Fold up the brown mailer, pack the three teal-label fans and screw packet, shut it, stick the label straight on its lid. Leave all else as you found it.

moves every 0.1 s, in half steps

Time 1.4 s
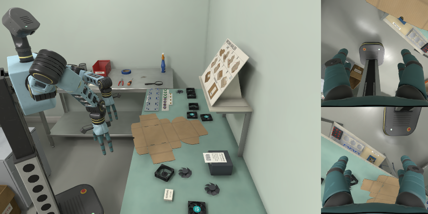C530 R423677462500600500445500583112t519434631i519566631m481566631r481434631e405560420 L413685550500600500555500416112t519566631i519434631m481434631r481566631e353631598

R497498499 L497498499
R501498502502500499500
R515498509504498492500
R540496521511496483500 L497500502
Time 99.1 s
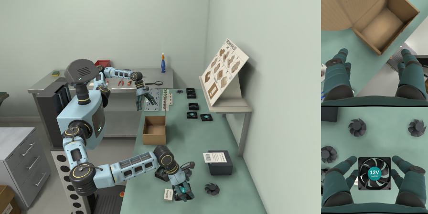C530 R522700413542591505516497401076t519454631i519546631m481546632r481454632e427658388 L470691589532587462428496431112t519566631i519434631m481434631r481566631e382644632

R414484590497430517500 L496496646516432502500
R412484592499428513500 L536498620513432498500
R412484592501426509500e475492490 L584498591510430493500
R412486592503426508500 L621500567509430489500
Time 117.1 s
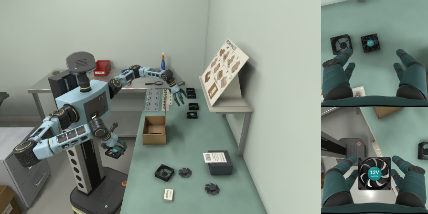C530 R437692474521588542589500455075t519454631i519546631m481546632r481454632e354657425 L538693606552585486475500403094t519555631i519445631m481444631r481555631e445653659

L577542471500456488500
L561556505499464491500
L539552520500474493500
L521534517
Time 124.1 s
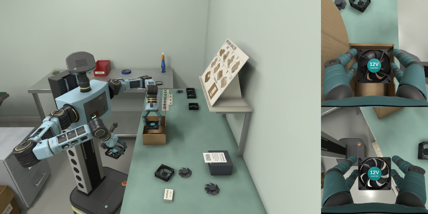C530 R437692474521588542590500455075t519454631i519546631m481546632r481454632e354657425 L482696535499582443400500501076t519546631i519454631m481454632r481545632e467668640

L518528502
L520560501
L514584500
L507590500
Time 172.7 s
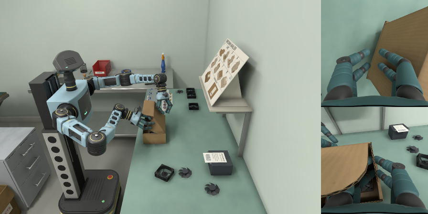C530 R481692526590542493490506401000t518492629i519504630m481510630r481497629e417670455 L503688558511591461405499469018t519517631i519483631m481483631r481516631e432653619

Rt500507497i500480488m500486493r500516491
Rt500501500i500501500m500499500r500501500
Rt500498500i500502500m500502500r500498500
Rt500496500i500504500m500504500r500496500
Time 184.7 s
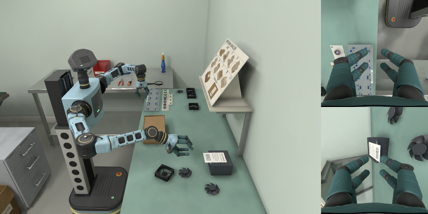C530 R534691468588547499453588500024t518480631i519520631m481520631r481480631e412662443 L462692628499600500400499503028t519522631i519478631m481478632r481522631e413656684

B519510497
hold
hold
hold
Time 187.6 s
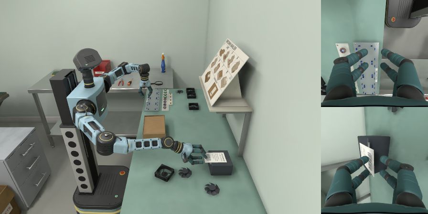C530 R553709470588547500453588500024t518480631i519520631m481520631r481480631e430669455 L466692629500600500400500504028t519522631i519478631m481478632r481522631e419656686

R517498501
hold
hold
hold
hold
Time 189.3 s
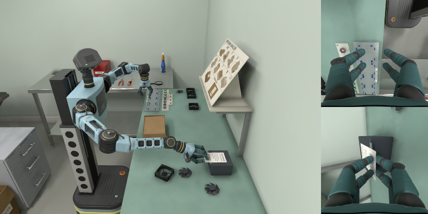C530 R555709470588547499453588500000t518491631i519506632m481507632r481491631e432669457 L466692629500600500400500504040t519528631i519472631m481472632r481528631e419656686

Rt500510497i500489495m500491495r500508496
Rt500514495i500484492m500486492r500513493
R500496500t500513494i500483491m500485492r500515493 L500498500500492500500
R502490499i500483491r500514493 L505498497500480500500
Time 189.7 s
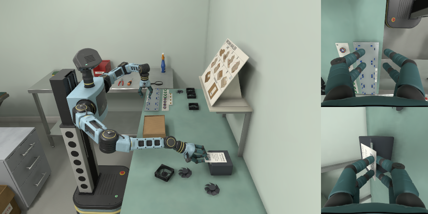C530 R555708470588547499453588500000t518493631i519506631m481505631r481493630e432668457 L466692629500600500400500502040t519528631i519472631m481472632r481528631e419656686

R504478499 L513498494500462500500
R510466501m500485492 L521498491499446498500
R517452501 L525498491501434497500
R523442499 L525498491501430497500
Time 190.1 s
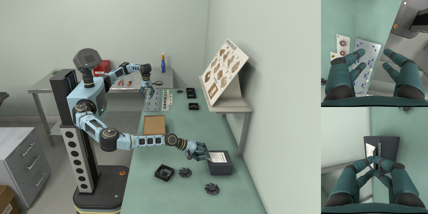C530 R557703470588547499453588500000t518494631i519505631m481504630r481493630e433667458 L470692628500600500404500472040t519528631i519472631m481472632r481528631e421655685

R527430501 L525498491501428497500
R532422501 L525498491499428498500
R521412503 L527500490499426498500
R498404501 L525498491499426498500
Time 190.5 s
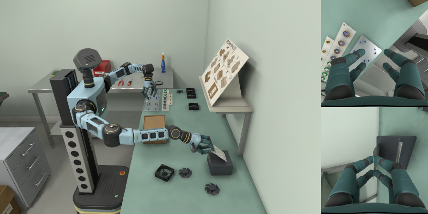C530 R562691470588547499453588500000t518494631i519505631m481504630r481493630e437662461 L474691626501600500423501436040t519528631i519472631m481472632r481528631e425655683

R460408500 L524498489501426497500
R415426498e434468436 L524496489501428497500e520494487
R377448499 L524498489499428498500e521488484
R352466501i500485492m500487493 L524498489499428498500e521490484
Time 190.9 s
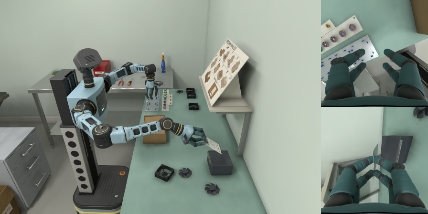C530 R549679470588547499453588500000t518494631i519505631m481504630r481493630e428657453 L479691625501600500456501410040t519528631i519472631m481472632r481528631e428654681

R356478521 L525496491498426497500
R382486554501498504500 L525496491499426496500
R420492593500496507500 L526498492501426497500
R453494629501494509500 L528500491499428498500
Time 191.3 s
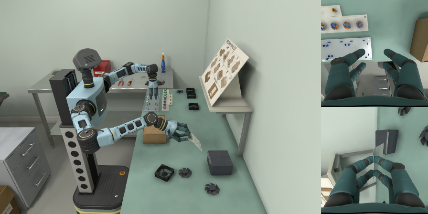C530 R531676479588548500452588500000t518494631i519505631m481504630r481493630e414657444 L483691623502600501496501400040t519528631i519472631m481472632r481528631e431654678

R475498651499492510500e553486530 L528500491499428498500
R485498663499492510500e572482544 L528498491498428497500
R488498664499492510500e577480552 L525498491498426497500
R489498665499492510500 L525498491498426497500
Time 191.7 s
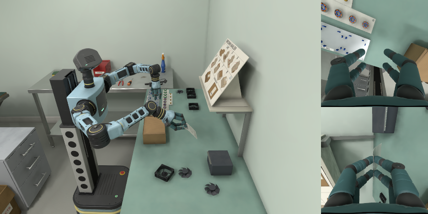C530 R528676505585553503447585498000t518494631i519505631m481504630r481493630e424654450 L488691622503600501536500407040t519528631i519472631m481472632r481528631e435653676

R488498664499492510500 L525498491498426497500
R486498665499492510500 L525496491499428498500
R474500661501492509500 L525496491499428498500
R454504655501492509500e563484581 L524498489498428497500
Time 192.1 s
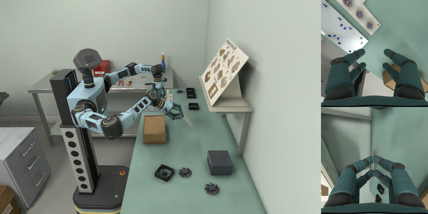C530 R526677531581558506442582495000t518494631i519505631m481504630r481493630e437652462 L492691620503600501571499429040t519528631i519472631m481472632r481528631e438653673

R438508649501492509500e554480582 L524498489498426497500
R428508645498492508500 L524498489496426498500
R425510645498492508500 L526498488496426498500
R424510643499492510500 L527498490496428498500
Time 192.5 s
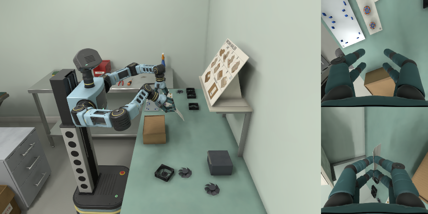C530 R514678555578562509439579492000t518494631i519505631m481504630r481493630e446649476 L497690618504600500593497464040t519528631i519472631m481472632r481528631e440652670

R424510643499492510500 L527498490498428497500
R424510643499492510500 L525498491498428497500e516490480
R431508632501494509500 L522496490498432497500
R441506611500494507500 L518496491499444498500
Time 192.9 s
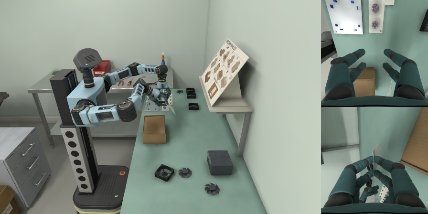C530 R503680578574566511435575490000t518494631i519505631m481504630r481493630e451648494 L501690617505600501600495503040t519528631i519472631m481472632r481528631e443651667

R457504576 L512496492499460498500
L506498494
R488500515
Ri500485493m500488494r500514492
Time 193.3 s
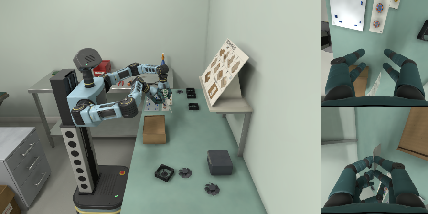C530 R499681586573567512434574488000t518494631i519505631m481504630r481493630e452647503 L503690617505600501598495517040t519528631i519472631m481472632r481528631e444651665

hold
hold
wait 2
L498498497
R498500494
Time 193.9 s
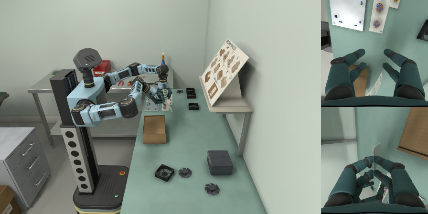C530 R499681586573567512434574488000t518494631i519505631m481504630r481493630e452647503 L503690616505600501598495517040t519528631i519472631m481472632r481528631e444651666

hold
L498498497
hold
R497498499
hold
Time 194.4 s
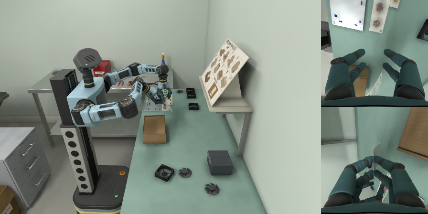C530 R499681585573567512434574488000t518494631i519505631m481504630r481493630e452648502 L503690616505600501599495516040t519528631i519472631m481472632r481528631e444651665

B499499499
B494493492
B484481479
B473470466
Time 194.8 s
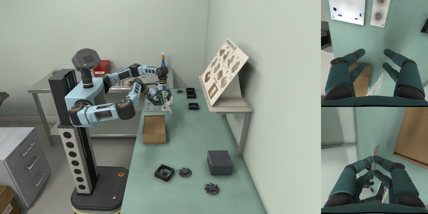C530 R496681577573567509433574491000t518494631i519505631m481504630r481493630e448647497 L501691607504600500599496513040t519528631i519472631m481472632r481528631e444651660

B467464458
B468464458
B474470466
B484482480
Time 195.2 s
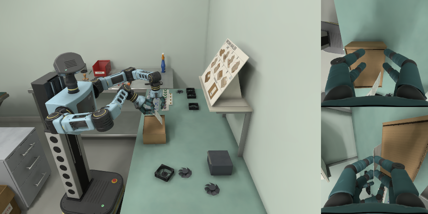C530 R481680547575567502433575499000t518494631i519505631m481504630r481493630e425647475 L489689577505600501600495501040t519528631i519472631m481472632r481528631e440651637

hold
hold
hold
hold
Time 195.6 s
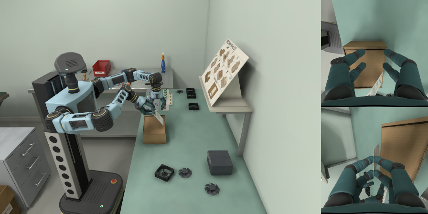C530 R482681548574567501433574498000t518494631i519505631m481504630r481493630e423648473 L491691578505600500600495501040t519528631i519472631m481472632r481528631e440651635

hold
hold
hold
hold
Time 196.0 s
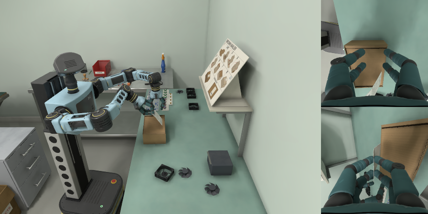C530 R481681548574567501433574499000t518494631i519505631m481504630r481493630e423647473 L490690578505600500600495501040t519528631i519472631m481472632r481528631e440651635

hold
hold
hold
R495500496 L509496492
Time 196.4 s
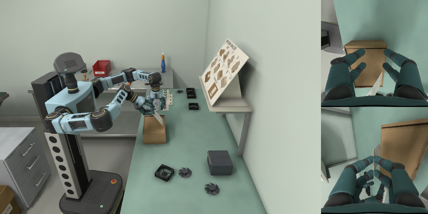C530 R481681548574567501433574499000t518494631i519505631m481504630r481493630e423647473 L490690577505600500600495501040t519528631i519472631m481472632r481528631e439651635

R494502494 L523496487
R493502490 L532496484
R493502490 L534496482
L522496486
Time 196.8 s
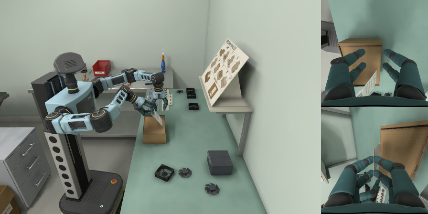C530 R481681547574567501433574499000t518494631i519505631m481504630r481493630e423648472 L495690575505600500600495501040t519528631i519472631m481472632r481528631e442650631

R495500496
hold
L499498498
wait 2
R503498493502498499500 L496500498t500488500i500512500m500513500r500488500
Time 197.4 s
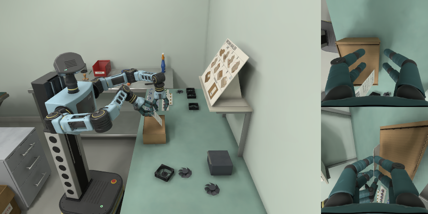C530 R481681546574567501433574499000t518494631i519505631m481504630r481493630e423648471 L496690575505600500600495501040t519528631i519472631m481472632r481528631e442650629

R508500490 L494502494
R506508491500496500500 L493504493t500487500i500512500m500513500r500488500
R503520493500498500500 L492504488t500497499i500504499m500506498r500496499
R498532497 L491506489t500490496i500515494m500516493r500485494
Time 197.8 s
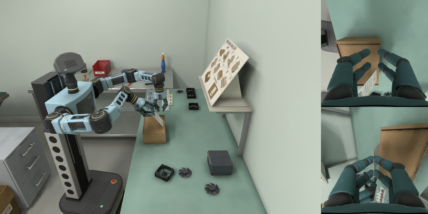C530 R482683545574567502433574498000t518494631i519505631m481504630r481493630e422649470 L496690574505600500600495501015t519514631i519484631m481485631r481516631e442650629

R493540497 L490506488t500497499i500504499m500505498r500496499
R484542498 L490506488t500490496i500514494m500515494r500486494
R476542499 L490506488t500486493i500521489m500521489r500479489
R470540498 L490506488t500501501i500499501m500498501r500501501
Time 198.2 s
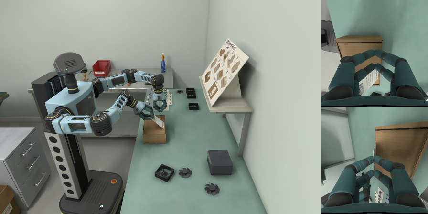C530 R480689545574567503433574498000t518494631i519505631m481504630r481493630e423652469 L495691572505600500600495501000t519506628i519495627m481496627r481507628e443651629

R472540497 L490506488t500501501i500500501m500500501r500498500
R474540498 L491506489t500506503i500493504m500494503r500505503
R477538498 L491506489t500499500i500503500m500504499r500496499
R482536498 L491506489t499500500i500501500m500502500r500498500
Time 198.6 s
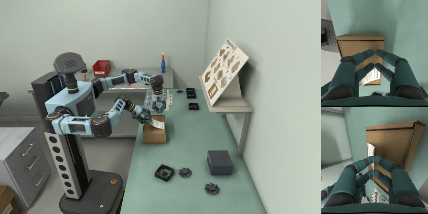C530 R476696545574567502433575498000t518494631i519505631m481504630r481493630e423655468 L493693570505600500600495501003t519510630i519492629m481493629r481509629e443651628

R483532499 L491508482t500492496i500512494m500512494r500488494
R487526499 L491514461t500503502i500495502m500495502r500504502
R490518499 L490520434
L493526413
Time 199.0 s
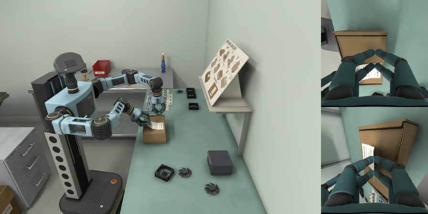C530 R474701545574567502433574498000t518494631i519505631m481504630r481493630e423657468 L492695565505600500600495501003t519510631i519492630m481492630r481509630e444652625

L495530405
L497534408
L499534419
L499534443
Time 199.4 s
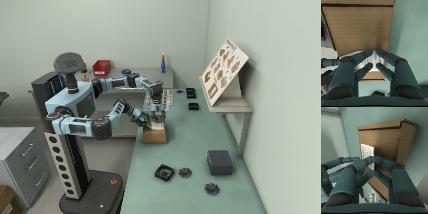C530 R474701545574567502433574498000t518494631i519505631m481504630r481493630e423657468 L492700550505600501600495501007t519512631i519489631m481489631r481511631e447654613

L499534469
L498530489
L498522497499500498500
L497516499
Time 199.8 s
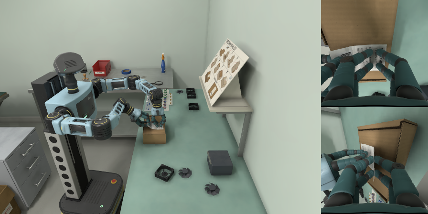C530 R474701545574567502433574498000t518494631i519505631m481505630r481493630e423657468 L492704547505600500600495501006t519511631i519489630m481490630r481511631e448655610

Lm500498501
hold
hold
Li500498501
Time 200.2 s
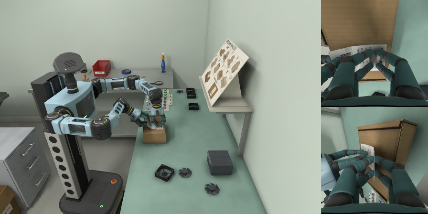C530 R474701545574567502433574498000t518494631i519505631m481505630r481493630e423657468 L492704546506600500600494501006t519511631i519490630m481490630r481511631e448656610

R500500500 Lt499500500m500497501
R503500501 Li500498502m500497502
Lm500496502
Li500497502
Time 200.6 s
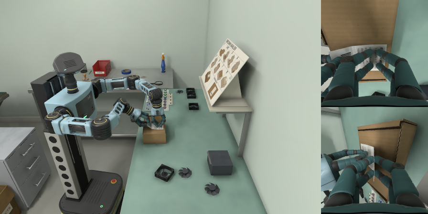C530 R474701545574567502433574498000t518494631i519505631m481505630r481493630e423657469 L492704546506600500600494501005t518511631i519490630m481490630r481511631e448656610

hold
Lm500495502
Li500496502
Lm500494503r500500501
Rt500506498i500492497m500494498r500507497 Lt501501501i500495503
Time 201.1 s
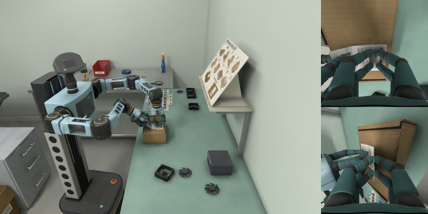C530 R474701545574567502433574498000t518494631i519505631m481505630r481493630e423657469 L492704546506600500600494501005t518511631i519490631m481490630r481511631e448656610

Rt500499500i500499500m500499500r500501500
Rt500498500i500502500m500502500r500498500 Lm500493503
Rt500496500i500504500m500504500r500496500 Li500494502
Rt500491500i500512500m500509500r500491500
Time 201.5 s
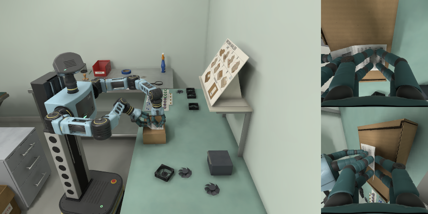C530 R474701545574567502433574498001t518490631i519508632m481508631r481490630e423657468 L492704546506600500600494501005t519511631i519490631m481490631r481511631e448656610

Rt500492500i500513499m500510500r500490500
Ri500512499m500507500r500495501 Lt500501500i500494502m500492503r500501500
Rr500499501
R494498499 Li500493502
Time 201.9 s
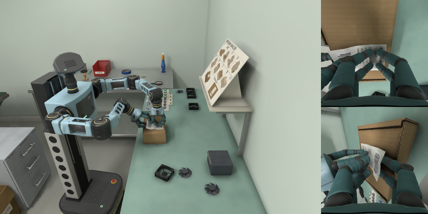C530 R474701545574567503433575498020t518483631i519520631m481516631r481483631e423657468 L492704546505600500600495501006t519511631i519490631m481490631r481511631e448656610

R487494499 Lm500491503
R479490497i500501499
R473488499
R467486498i500501500
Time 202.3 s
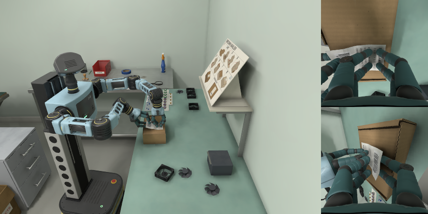C530 R473700545575566503434575498019t518483631i519519631m481516631r481484631e423657468 L492704546505600499600495501008t519511631i519487631m481487631r481511631e448655610

R467486498i500501500
R472488497i500500499
Ri500500499 Li500499502m500498502
R484492498i500499499 Lm500500501
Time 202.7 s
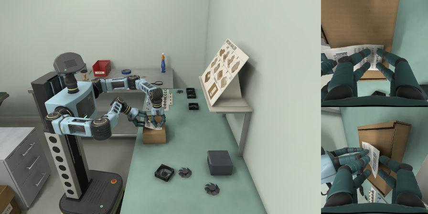C530 R469699545575567503434575498019t518483631i519518631m481516631r481484631e422657467 L492704546504600499600496501012t519512631i519484632m481483632r481512631e448655610

Li500501501m500501501
Ri500499500 Lt500499500i500501501m500501501
Ri500499500 Li500501501m500501501
Lm500501501
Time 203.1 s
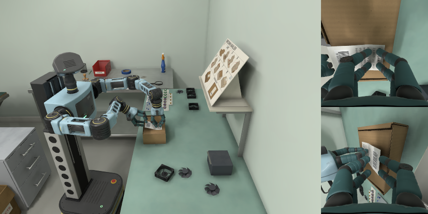C530 R468698545575567503433575498018t518483631i519517631m481516631r481484631e422656467 L492704546504600500600496501009t519511631i519487632m481485632r481512631e448656610

Li500501500m500502500
R503502501
R504504502 Li500502500m500503500
Li500502500
R503502501 Lm500504500
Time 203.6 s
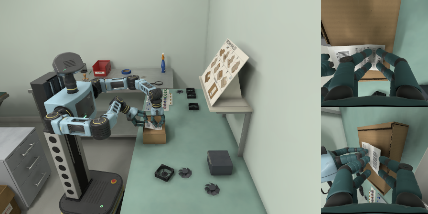C530 R469699545574567503433574498017t518483631i519517631m481516631r481484631e423656468 L492704546504600500600496501008t519511631i519487632m481486632r481512631e448656610

Li500503500
Lm500505500
Li500503499m500505499
R501500497499498503500 Li500503499m500506499
R490494481499492513500 L505514504i500503499
R475488459498486526500 L503510505m500507499
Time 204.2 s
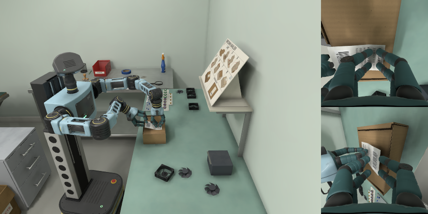C530 R468699544573568503432573497017t518483631i519517631m481516631r481484631e422656467 L491704546504600499600496501006t519511631i519489631m481486632r481512631e448656610

R463480429494478542500e464476416 L498506504i500501500
R458474408494474552500 L486502504
R480472389493474555500 L466502503t500501500i500499500m500507499
R507472376492480553500 L445502503i500498500m500504499
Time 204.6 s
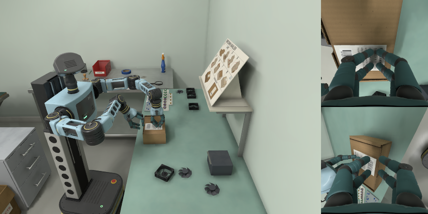C530 R463696531553584509417554485017t518483631i519517631m481516631r481484631e416653452 L490704546505600500600495501005t519512631i519491631m481492631r481512631e448656612

R527474367491484549500 L430504503m500500499
R537474368490488547500 L425504502i500497501m500496501
R536478383492490539500 L429504501m500495501r500499500
R529484409494492530500 L436504501t499499500
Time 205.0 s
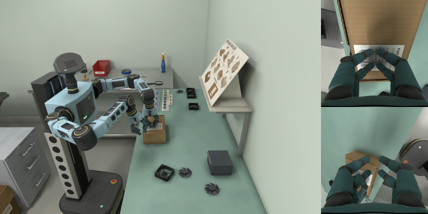C530 R468692510528596507408529476017t518483631i519517631m481516631r481484631e410652444 L479705546506600500600494501007t519512631i519490631m481491631r481512631e447656617

R516490444496494519500 L454502504t500499500
L473502503m500497501
R501498490
Lm500497501
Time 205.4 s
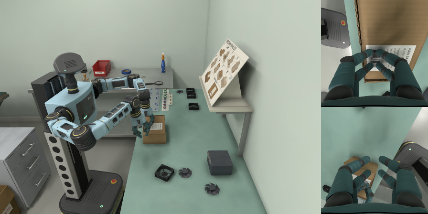C530 R470691503520598507406521473017t518483631i519517631m481516631r481484631e409652443 L474705546506600500600494501006t519511631i519489631m481490631r481511631e446656619

Li500497501m500496501
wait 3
R497498502
R496498501 Lm500497501
hold
Li500497501
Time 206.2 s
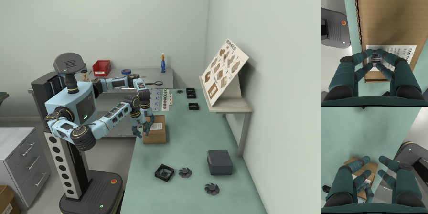C530 R470691503520598506406521473017t518483631i519517631m481516631r481484631e409652443 L474705546505600500600495501006t519511631i519489631m481489631r481511631e446656618

Lm500496501
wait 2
Rt500488500i500512500m500512500r500488500 L497490502t500512500i500484501m500484501r500512500
Rt500487500i500513500m500514500r500486500 L496478505t500519500i500474500m500474500r500519500
L494466523i500476499m500476499
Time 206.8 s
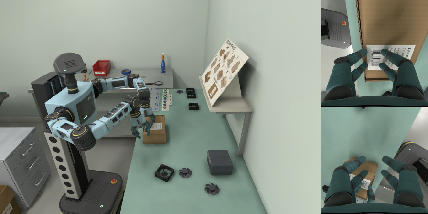C530 R470691503520598506406521473037t518473631i519526631m481526631r481474631e409652443 L474703547505600500600495501037t519525632i519472632m481472632r481523632e446656619

Ri500506500 L491458552i500491499m500491499
L488458587i500501500m500501500e474482577
L484462618i500504500m500505500
L482464636i500503500
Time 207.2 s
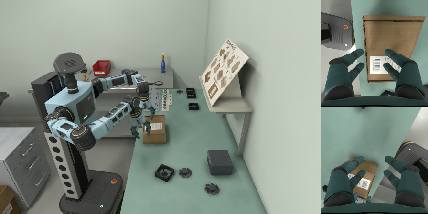C530 R470691503520598506406521473043t518470631i519530631m481530631r481470631e409651443 L472697560506600500600494501046t519530631i519469631m481468631r481530631e443653629

L480466645
L481466646
L481468642
L483472624
